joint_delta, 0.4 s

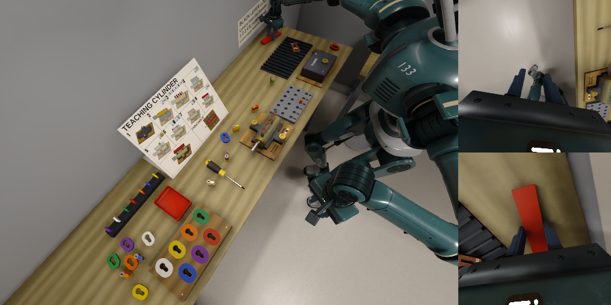R joints 86 65 -117 40 -66 67 -72, 440 -665 14, 4 -2 -100, 67 -74 4, 35. L joints 107 87 -91 114 -83 104 -122, 351 421 216, 0 0 -100, 50 -86 0, 36. Torso joints 384. Base. Camera 556 572 823, 9 -46 -88, -100 -7 -7

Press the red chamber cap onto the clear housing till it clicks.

R517508498513488508507465 L500501500500500500500500 B500500500
